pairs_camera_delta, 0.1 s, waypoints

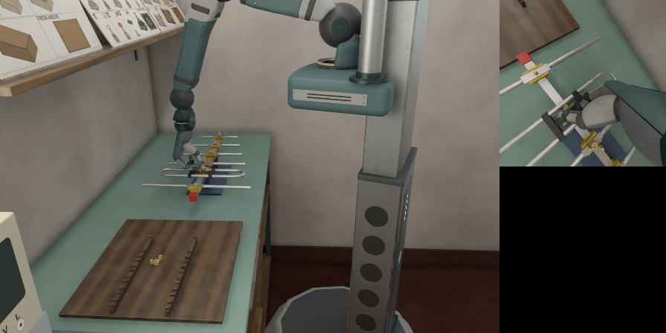R -169 5 1374, 62 70 35, -78 60 18, 0, tips 48 31 122, 22 42 117, 7 44 74. Base. Camera 623, -3 -92 -39

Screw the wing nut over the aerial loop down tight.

position x=+10 y=+0 z=+0 rotation rx=+0.9 ry=+24.1 rz=+10.2 thumb thumb_x=-4 thumb_y=+7 thumb_z=-1 index index_x=-2 index_y=-3 index_z=-3 middle middle_x=+0 middle_y=+0 middle_z=+0 | base forward=+0 left=+0 turn_left=+0.1
